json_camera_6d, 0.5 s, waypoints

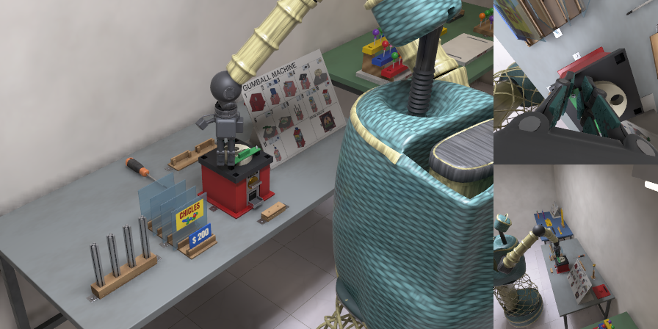R -61 -20 1853, -2 83 56, -1 -56 83, 16. Base. Camera 1191, 0 -83 -55
{"arm": {"position": [-0.061, -0.020, 1.853], "rotation": [-1.000, -0.013, -0.018, -0.008, -0.558, 0.830], "gripper": 0.016}, "base": [0.000, 0.000, 0.000]}

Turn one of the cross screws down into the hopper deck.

{"arm": {"position": [-0.052, -0.013, 1.843], "rotation": [-0.402, 0.492, -0.772, -0.916, -0.217, 0.338], "gripper": 0.016}, "base": [0.000, 0.000, 0.000]}
